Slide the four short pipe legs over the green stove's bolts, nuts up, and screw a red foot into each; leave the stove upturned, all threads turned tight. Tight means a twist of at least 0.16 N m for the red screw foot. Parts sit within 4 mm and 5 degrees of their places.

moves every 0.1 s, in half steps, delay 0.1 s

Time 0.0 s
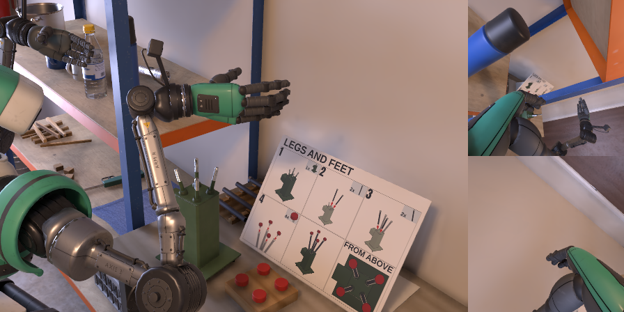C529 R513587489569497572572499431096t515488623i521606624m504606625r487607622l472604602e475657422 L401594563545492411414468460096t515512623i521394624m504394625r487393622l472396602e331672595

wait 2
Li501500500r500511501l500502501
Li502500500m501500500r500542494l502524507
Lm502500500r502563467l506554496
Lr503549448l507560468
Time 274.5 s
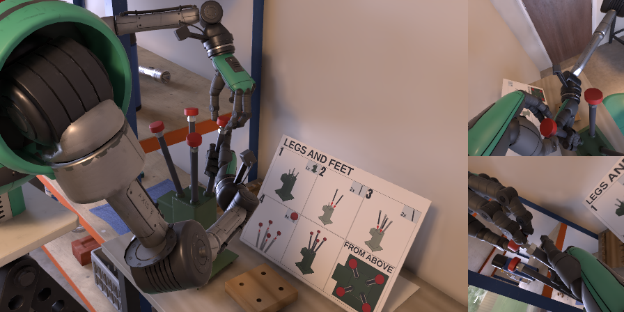C529 R479640521419480555553514584000t564598577i523544556m505545553r487544554l472541561e479620400 L496620516480598496424487564033t516477624i524430626m506430625r491460560l479460555e408574520

Lt499500500r500500502l500500502
L500500500l500500502
Lt499500500m501499500r500500502l500500502
Lr500500502l500500502
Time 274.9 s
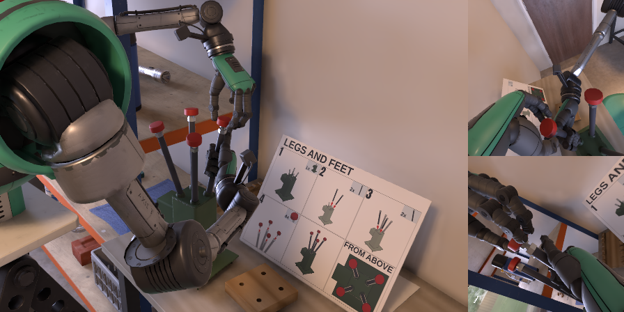C529 R479640521419480555553514584000t564598577i523544556m505545553r487544554l472541561e479620400 L496620516480598496424487564034t515478624i524428626m506429625r491460562l478461557e408574520

Li500501500
Lr499500502l500500502
Lr499499502
L498498499504488500500
L497500501512448503500e459498527
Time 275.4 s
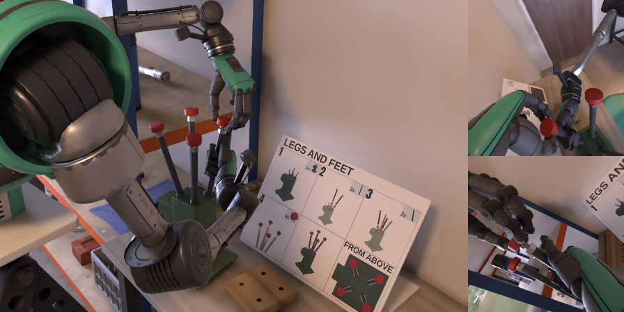C529 R479640521419480555553514584000t564598577i523544556m505545553r487544554l472541561e479620400 L496620516480598496423487562035t515478624i524429626m507428625r490460566l478461560e407574520

L497500501517410505500l501500500
L496500499522390505500
L497498497523388503500
L500498496525386503500
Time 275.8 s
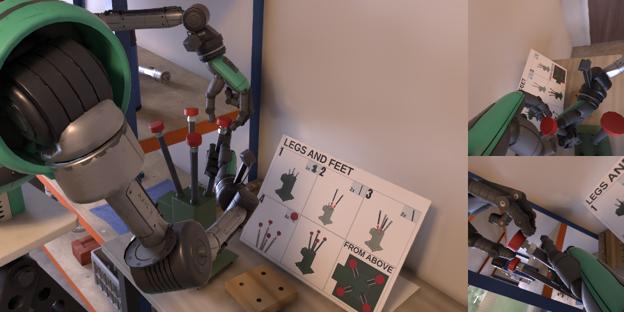C529 R479640521419480555553515584000t564598577i523544556m505545553r487544554l472541561e479620400 L496620516480598496402480507035t515478624i524429626m507428625r490460566l479461560e399573525

L501498498524384505500
L503498499524382505500e555484477
L500498500526380506500t500497500i500504500m500503500
L500498500526380506500t500495500i500505500m500505500
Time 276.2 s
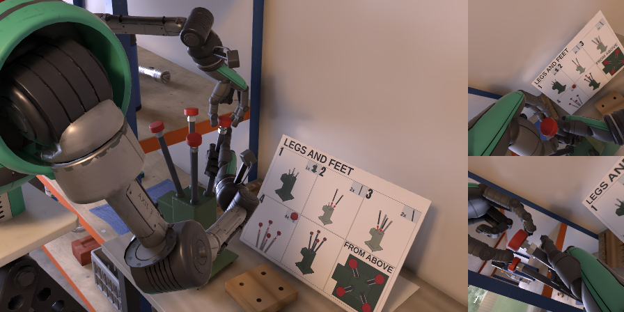C529 R479640521419480555553514584000t564598577i523544556m505545553r487544554l472541561e479620400 L496620517480598495436484425033t515477624i524430626m507429625r490460566l479461560e406570522

L499498497524388505500m500505500
L499500497516432504500t500495499i499503499m500501499
L497500497505486504500t502483495i499508497m499505497r500500498l500500498
L496500499491546501500t504474491i498513496m499511495r500500497e469492529
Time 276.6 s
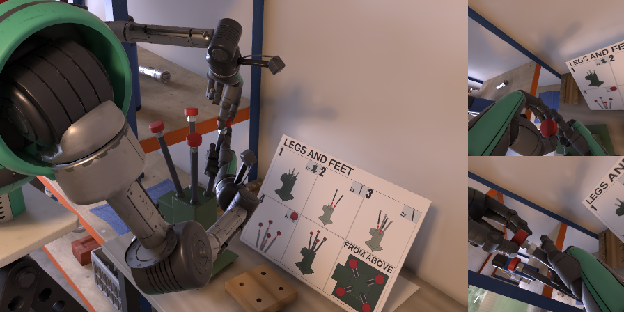C529 R479640521419480555553514584000t564598577i523544556m505545553r487544554l472541561e479620400 L496620516481598496481492402027t514474624i524433625m507432625r490460566l479461560e416570514

L496500500482588497500t504474491r500500497l501500497
L496498500476610495500t504473490i498515495m500511496r500500497
L498498499476616495500t502474490r500500497l501499498
L498500499476618495500t501476492i498514496m500510497r500500497l500500498
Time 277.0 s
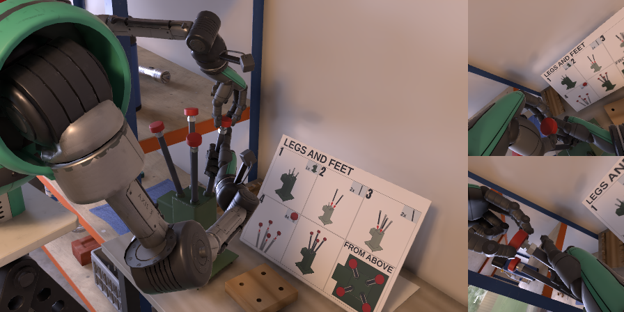C529 R479640521419480555553515584000t564598577i523544556m505545553r487544554l472541561e479620400 L496620516480598496423482439023t515472624i524433625m506434624r490460562l479460556e403570524

L499500497474616494500t501479493i498513496m500509497r500500497l500500498
L498498499474614494500t501481494i498510497m500508497l500500498
L498498499476612495500t501486496i499508498m500505498r500500498
L500500500476612495500t500495499i500503500m500502500r500499500l501500500
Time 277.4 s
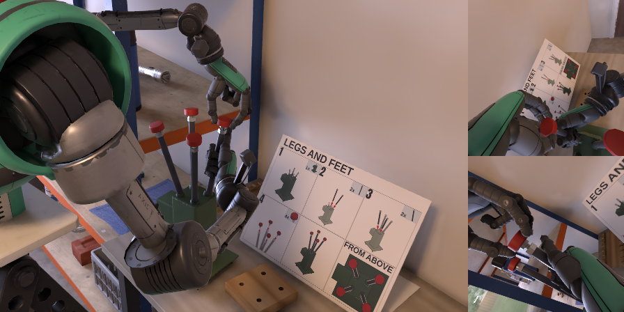C529 R479640521419480555553514584000t564598577i523544556m505545553r487544554l472541561e479620400 L496620516480598497402480505024t515472624i523433625m506433624r490460559l479460554e398572526

L501500498476610495500t500501500i501500500m500501500r500500501l500500501
L499498497483576495500t500501500i500499500m500499500
L497498497491534496500t500501500i500498500m500498500l500500501
Lt500501500i499497500m500497500
